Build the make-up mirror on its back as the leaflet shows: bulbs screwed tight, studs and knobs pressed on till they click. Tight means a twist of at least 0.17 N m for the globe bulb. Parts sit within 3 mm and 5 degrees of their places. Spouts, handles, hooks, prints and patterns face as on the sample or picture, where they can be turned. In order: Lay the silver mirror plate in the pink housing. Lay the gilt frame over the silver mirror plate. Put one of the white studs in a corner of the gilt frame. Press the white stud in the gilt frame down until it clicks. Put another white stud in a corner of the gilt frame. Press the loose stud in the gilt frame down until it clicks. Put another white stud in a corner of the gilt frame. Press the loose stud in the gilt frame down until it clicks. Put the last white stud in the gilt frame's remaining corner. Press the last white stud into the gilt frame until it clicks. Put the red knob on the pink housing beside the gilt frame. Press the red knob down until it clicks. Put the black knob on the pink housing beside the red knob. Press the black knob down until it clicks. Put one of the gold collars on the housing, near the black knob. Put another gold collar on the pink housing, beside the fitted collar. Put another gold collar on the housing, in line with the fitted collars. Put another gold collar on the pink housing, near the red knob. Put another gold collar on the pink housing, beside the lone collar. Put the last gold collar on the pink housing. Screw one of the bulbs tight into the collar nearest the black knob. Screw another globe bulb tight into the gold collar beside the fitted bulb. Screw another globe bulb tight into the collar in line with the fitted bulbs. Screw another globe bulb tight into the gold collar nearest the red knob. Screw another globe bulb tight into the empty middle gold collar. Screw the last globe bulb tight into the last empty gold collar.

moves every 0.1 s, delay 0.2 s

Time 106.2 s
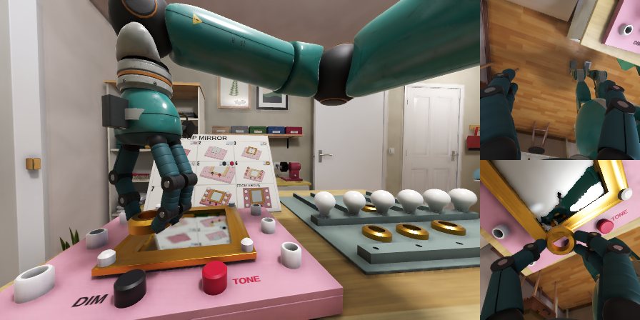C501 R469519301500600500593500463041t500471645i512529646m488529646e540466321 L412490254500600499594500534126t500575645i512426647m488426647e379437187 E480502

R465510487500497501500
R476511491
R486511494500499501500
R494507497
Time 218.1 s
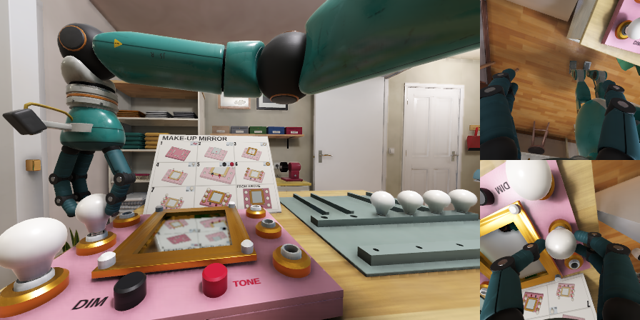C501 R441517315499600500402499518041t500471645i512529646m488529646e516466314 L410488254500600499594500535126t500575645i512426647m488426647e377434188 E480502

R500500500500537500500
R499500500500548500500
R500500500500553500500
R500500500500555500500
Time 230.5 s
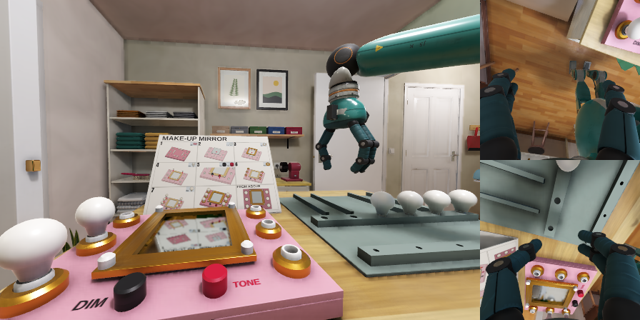C501 R560503348499600501544501410055t500463646i512535646m488536646e614456298 L410489254500600499594500535126t500575645i512426647m488426647e377434188 E480502

R545511512500482500500
R541515510500484500500
R534518509501487500500
R522517506501491500500
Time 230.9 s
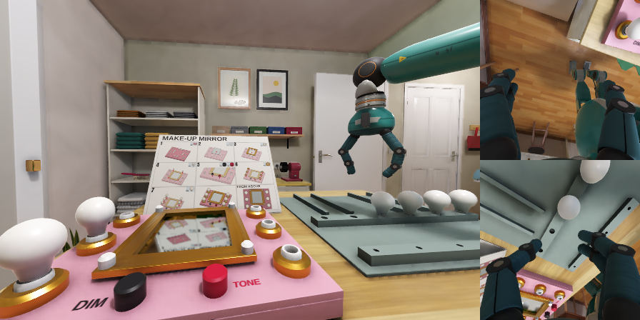C501 R581507353499600500566501425055t500463646i512535646m488536646e620454290 L410489254500600499594500535126t500575645i512426647m488426647e377434188 E480502

R512515503500495500500
R504509501
hold
R500500500
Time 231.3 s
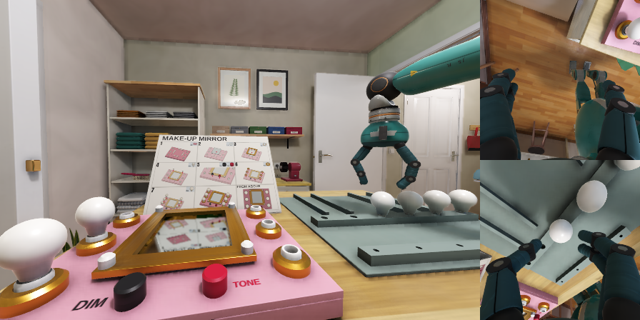C501 R589514355499600500574501433055t500463646i512535646m488536646e622454287 L410489254500600499594500535126t500575645i512426647m488426647e377434188 E480502

R500500500
R500502500
R500508500501500499500
R500516501
R500519500
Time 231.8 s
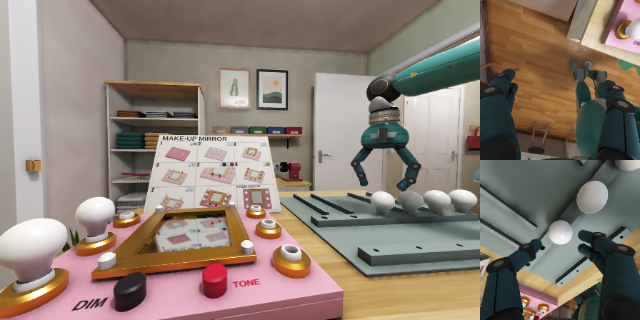C501 R589515355499600501574501433055t500463646i512535646m488536646e622454287 L410489254500600499594500535126t500575645i512426647m488426647e377434188 E480502

R500519500
R500514500
R500509500t500504500i500496500m500496500
R500505500t500512500i500488500m500488500
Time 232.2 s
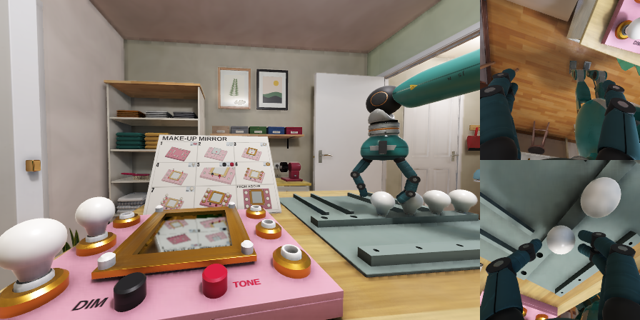C501 R589523355500600501574501433055t500463646i512535646m488536646e622456288 L410489254500600499594500535126t500575645i512426647m488426647e377434188 E480502

R500503500t500512500
Rt500503499i500498500m500498500
Rt500506498i500497499m500497499
Rt500511496i500493498m500494498
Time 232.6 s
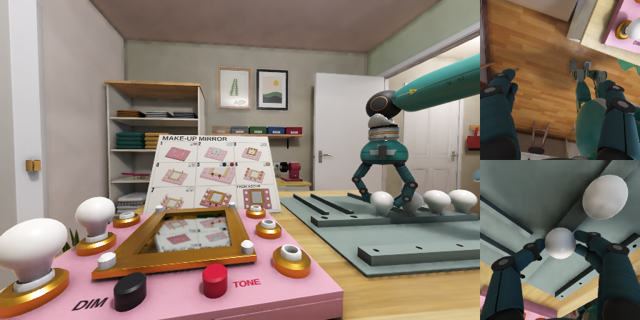C501 R589525356500600501574501433042t500470646i512528647m488529647e622456288 L410489254500600499594500535126t500575645i512426647m488426647e377434188 E480502

Rt500511497i500491498m500492498
R500499500t500512497i500490498m500490498
R500492500
R499484500
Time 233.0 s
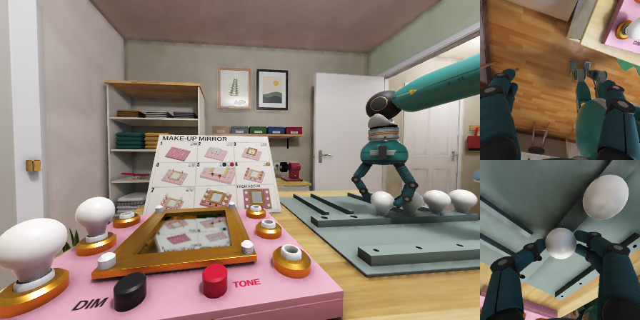C501 R589525356500600501574501433041t500471645i512529647m488529646e622456288 L410489254500600499594500535126t500575645i512426647m488426647e377434188 E480502

R494476499500498500500m500491498
R485471498500495500500
R471472495500490500500
R459477493500485500500e490501514
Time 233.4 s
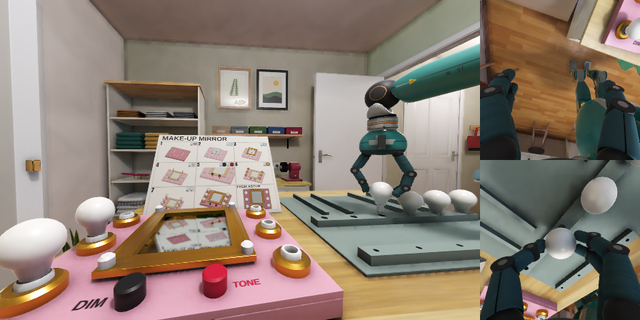C501 R587517355500600501576501435041t500471645i512528647m488529646e622455288 L410488254500600499594500535126t500575645i512426647m488426647e377434188 E480502

R452483492500483500500e487502518
R449488492499483500500e484506522
R448492492499482500500e481507524
R448496492500482500500
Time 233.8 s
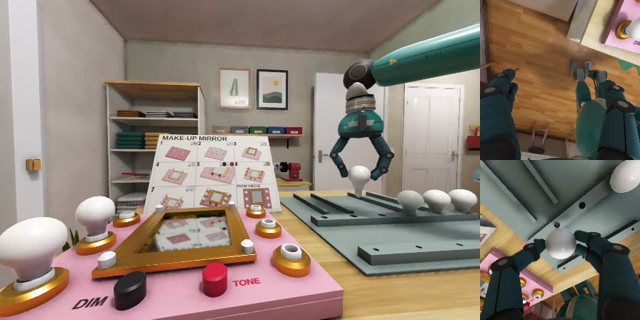C501 R569507352500600502588501453041t500471645i512528647m488529646e618455293 L410488254500600499594500535126t500575645i512426647m488426647e377434188 E480502

R448498492500482500500
R448499492500482500500
R448500493499482500500
R448500493499482501500
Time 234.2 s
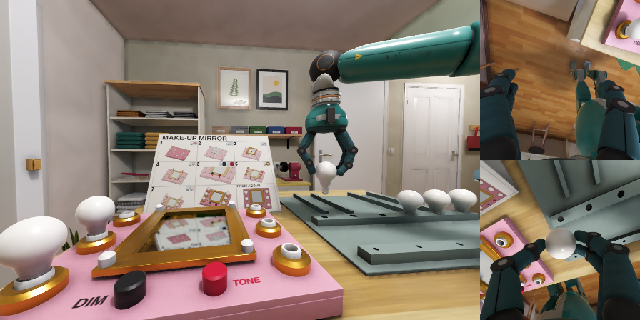C501 R546505348500600501598500479041t500471645i512528647m488529646e608458304 L410488254500600499594500535126t500575645i512426647m488426647e377434188 E480502

R447500494500482501500
R448500494500482500500
R448500493500482500500e459502518
R448500494500482501500
